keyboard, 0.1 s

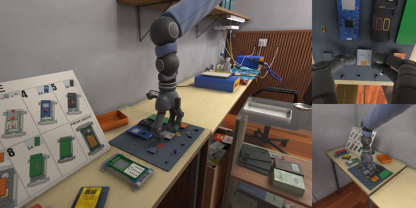R 36 349 573, 0 100 2, 57 -2 82, 40, tips 0 -32 159, 15 30 160, -15 30 160. Camera 1150, -1 37 93, 100 2 0

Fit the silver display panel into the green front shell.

> f1
